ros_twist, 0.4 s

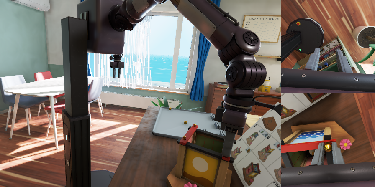R 54 -759 179, 0 0 -100, -96 -28 0, 17. L 298 235 217, 0 0 -100, 100 1 0, 36. Base. Camera -391 -898 422, 63 74 -25, 77 -63 7

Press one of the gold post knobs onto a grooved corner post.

right_twist: {linear: {x: -0.001, y: 0.004, z: -0.021}, angular: {x: 0.00, y: 0.00, z: 0.00}}
right_gripper: {position: 0.008}
left_twist: {linear: {x: 0.000, y: 0.004, z: -0.001}, angular: {x: 0.00, y: 0.00, z: 0.00}}
left_gripper: {position: 0.036}
cmd_vel: {linear: {x: 0.000, y: 0.000}, angular: {z: 0.000}}
